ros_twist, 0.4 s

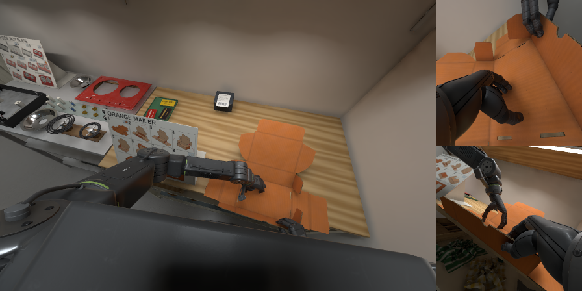R 197 -226 904, 43 44 -79, 84 12 52, 0, tips 15 34 104, 18 44 105, 4 41 105, -10 39 101, -23 39 91. L 320 -125 882, -7 6 -100, -20 98 7, 52, tips 12 -7 104, 18 -72 106, 4 -72 105, -10 -72 102, -23 -74 92. Base. Head 8 58. Camera 120 8 1565, 52 8 -85, 14 -99 0

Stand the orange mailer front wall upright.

right_twist: {linear: {x: 0.001, y: -0.012, z: 0.001}, angular: {x: 0.00, y: 0.00, z: 0.05}}
right_gripper: {position: 0.000}
right_thumb: {thumb_x: -0.003, thumb_y: -0.002, thumb_z: 0.000}
right_index: {index_x: 0.000, index_y: 0.000, index_z: 0.000}
right_middle: {middle_x: 0.000, middle_y: 0.000, middle_z: 0.000}
right_ring: {ring_x: 0.000, ring_y: 0.000, ring_z: 0.000}
right_little: {little_x: 0.000, little_y: 0.000, little_z: 0.000}
left_twist: {linear: {x: 0.000, y: -0.016, z: 0.000}, angular: {x: 0.00, y: 0.00, z: 0.00}}
left_gripper: {position: 0.052}
left_thumb: {thumb_x: 0.000, thumb_y: 0.000, thumb_z: 0.000}
left_index: {index_x: 0.000, index_y: 0.000, index_z: 0.000}
left_middle: {middle_x: 0.000, middle_y: 0.000, middle_z: 0.000}
left_ring: {ring_x: 0.000, ring_y: 0.000, ring_z: 0.000}
left_little: {little_x: 0.000, little_y: 0.000, little_z: 0.000}
cmd_vel: {linear: {x: 0.000, y: 0.000}, angular: {z: 0.000}}
head: {pan: 0.00, tilt: 0.00}
